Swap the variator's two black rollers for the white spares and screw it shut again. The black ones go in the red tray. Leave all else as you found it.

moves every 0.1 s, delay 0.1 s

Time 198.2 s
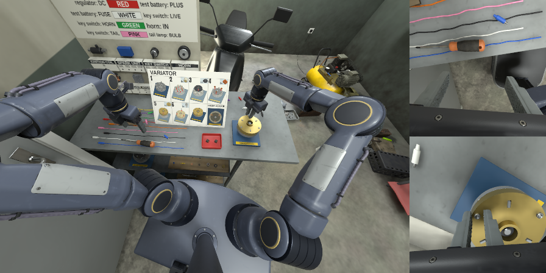C559 R562646369500600500549500413016e592567299 L427623332500600500595500468080e423538258 E517559

R500500499500440500500
R500500499500439500500
R500499499500440500500
R500499499501440500500e509511502
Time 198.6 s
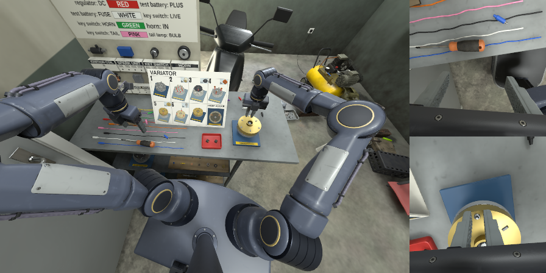C559 R562646369500600500600500491016e595571300 L427623332500600500595500468080e423538258 E517559

R501500499501440500500
R501500498500441500500
R500499499500440500500e506512503
R500499499500440500500
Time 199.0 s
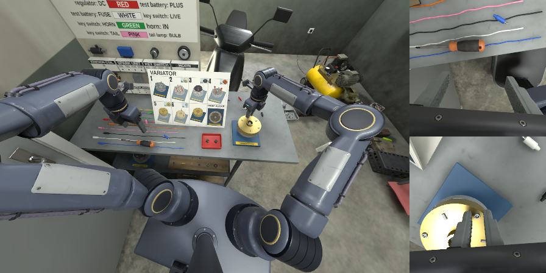C559 R562646369500600500571500570016e598575300 L427623332500600500595500468080e423538258 E517559

R500500499500441500500
R500500499500441500500e505510502
R500499499501441500500
R501499499501440500500e505511502
